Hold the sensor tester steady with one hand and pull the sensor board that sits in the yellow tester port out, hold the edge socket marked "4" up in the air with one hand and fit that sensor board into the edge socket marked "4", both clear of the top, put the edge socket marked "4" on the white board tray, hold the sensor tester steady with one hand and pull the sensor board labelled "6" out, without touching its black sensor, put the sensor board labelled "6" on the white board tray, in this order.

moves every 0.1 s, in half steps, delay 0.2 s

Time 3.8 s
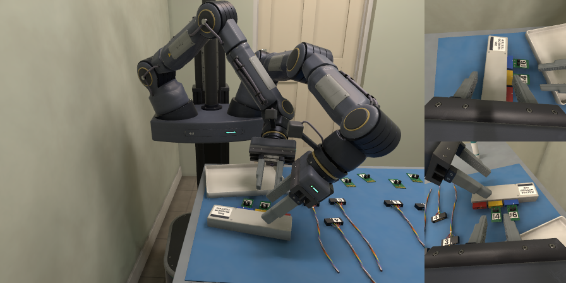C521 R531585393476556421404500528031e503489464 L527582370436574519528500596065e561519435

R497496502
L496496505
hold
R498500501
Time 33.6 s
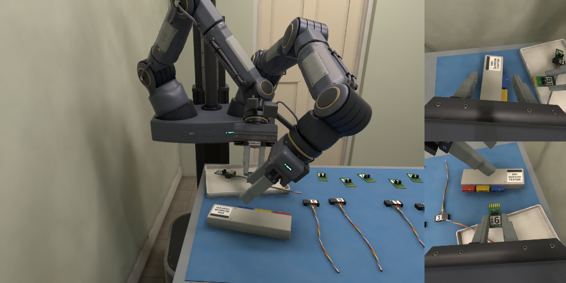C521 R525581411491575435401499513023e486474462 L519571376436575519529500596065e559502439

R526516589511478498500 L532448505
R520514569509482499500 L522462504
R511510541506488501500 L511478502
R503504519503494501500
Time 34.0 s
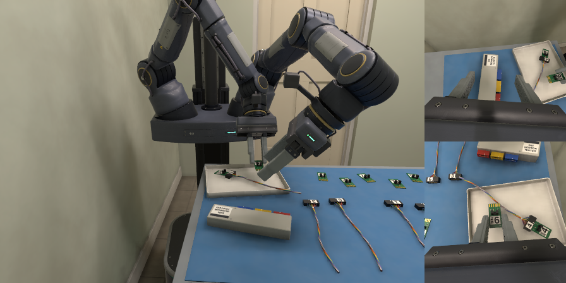C521 R531584429502580440400500496023e488472467 L527561376436575519529500596075e563498441

R500502507
L498498504
hold
hold
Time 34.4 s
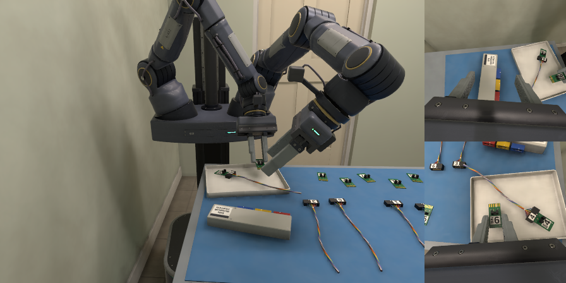C521 R532585431503581441400499494023e488472467 L527560376436574519529500596075e563498441

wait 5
R498502501
R498508501499500498500
R498518501497500499500e518512502
R498526504497500499500e526516502
R499528503497500499500
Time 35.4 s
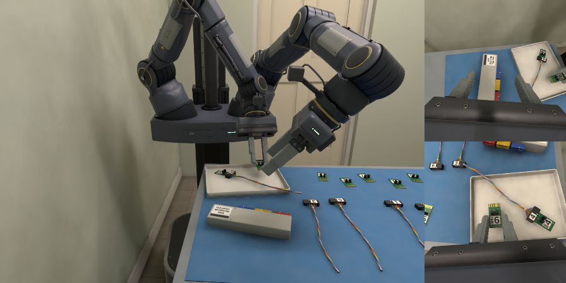C521 R532586431504581441400500494023e490473467 L527560376436574519529500596075e563498441

R499524503497500499500
R498516501 L497500502
R498506501498500501512
R497502502
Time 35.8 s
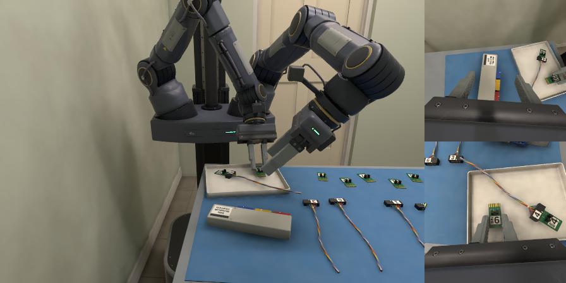C521 R532592432503580440400500494023e494476467 L527560376436574519529500596075e563497441

hold
hold
hold
hold
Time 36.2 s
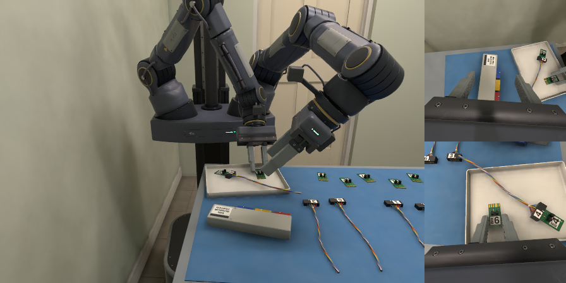C521 R532592432503579439400499494035e494476467 L527560376436574519529500596075e563497441

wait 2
R499482510
R497460517
R486432519
R472416516499500498540
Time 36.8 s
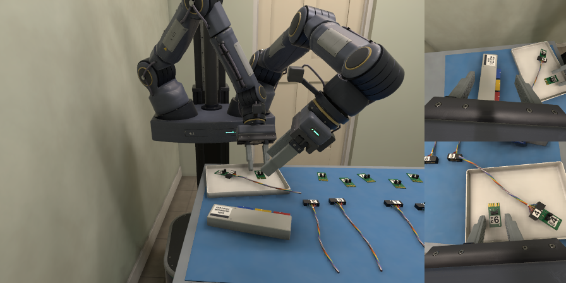C521 R532589433503579439400499494035e492474468 L527560376436574519529500596075e563497441

R459408511
R453414505
R461436500
R476460500
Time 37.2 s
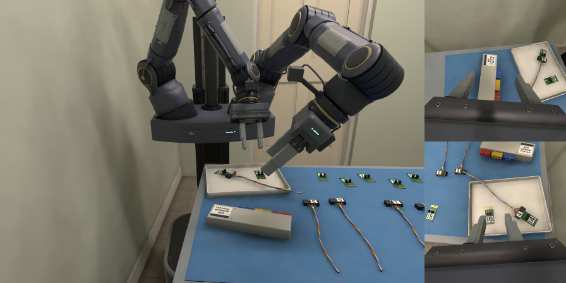C521 R525572435504579439400500493035e478461474 L527560376436574519529500596075e563497441

R488480501 L499498503
hold
hold
hold
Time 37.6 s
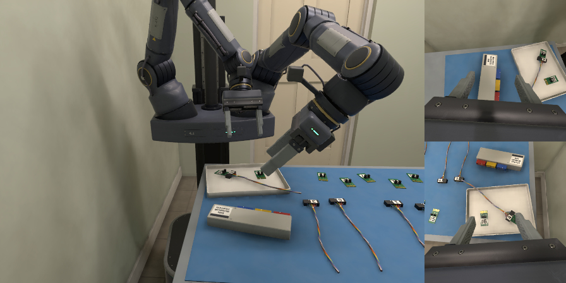C521 R522566435504579439400500494075e472458475 L527560376436574519529500596075e563497441

hold
hold
hold
hold
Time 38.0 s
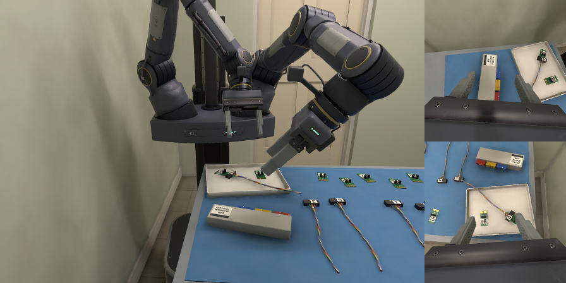C521 R522566435504579439400500494075e472458475 L527560376436574519529500596075e563497441

hold
hold
hold
hold
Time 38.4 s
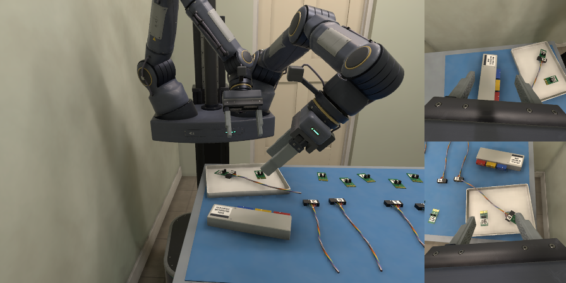C521 R522566435504579439400500494075e472458475 L527560376436574519529500596075e563497441

done
